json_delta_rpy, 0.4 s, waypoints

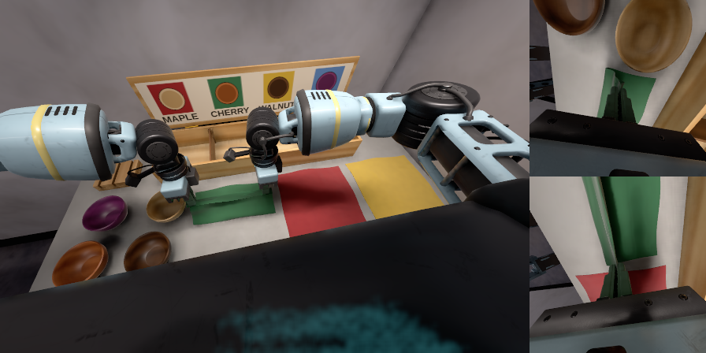R 412 -69 93, -12 0 -99, 99 -1 -12, 3. L 417 147 92, -12 0 -99, 99 -1 -12, 3. Base. Head -12 55. Camera 146 -14 551, 56 -11 -82, -20 -98 0

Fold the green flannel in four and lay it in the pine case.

{"right": {"position": {"x": 29.0, "y": -1.8, "z": -35.6}, "rotation": {"roll": 0.0, "pitch": 2.8, "yaw": 0.0}, "grip": 0.04}, "left": {"position": {"x": 28.4, "y": -1.8, "z": -35.1}, "rotation": {"roll": 0.1, "pitch": 2.4, "yaw": 0.2}, "grip": 0.04}, "base": {"forward": 0.1, "left": -0.1, "turn_left": 0.0}}
